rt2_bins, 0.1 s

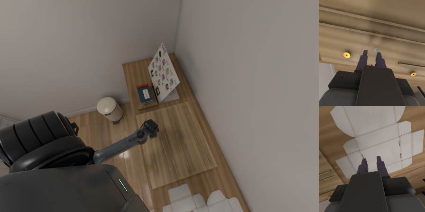R 139 -359 160, 3 -20 -98, -55 -82 15, 30. L 279 199 63, 0 0 -100, -45 -89 0, 27. Base. Head 47 66. Camera 201 43 943, 28 30 -91, 73 -68 0

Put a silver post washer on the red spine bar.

0 128 128 128 128 128 128 175 126 125 127 128 128 128 182 128 128 128 128 128
